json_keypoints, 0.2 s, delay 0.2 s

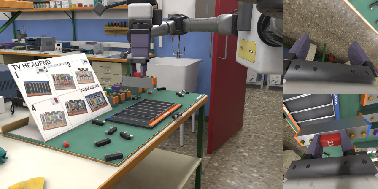R 511 -235 181, -3 1 -100, 91 -41 -3, 43. L 454 391 352, 0 0 -100, 0 -100 0, 94. Base. Camera 409 1081 417, 6 -97 -25, -100 -7 -1
{"right": {"points": [514.2, -236.4, 301.0, 482.2, -222.1, 181.9, 539.9, -248.3, 180.1]}, "left": {"points": [454.4, 391.2, 472.1, 454.3, 334.2, 352.1, 454.3, 448.2, 352.1]}, "base": [0.0, 0.0, 0.000]}

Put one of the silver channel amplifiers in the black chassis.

{"right": {"points": [501.5, -141.5, 273.0, 472.5, -128.2, 154.3, 520.8, -149.7, 151.9]}, "left": {"points": [454.5, 391.2, 472.3, 454.5, 334.1, 352.3, 454.5, 448.1, 352.3]}, "base": [-0.1, -0.2, 0.000]}
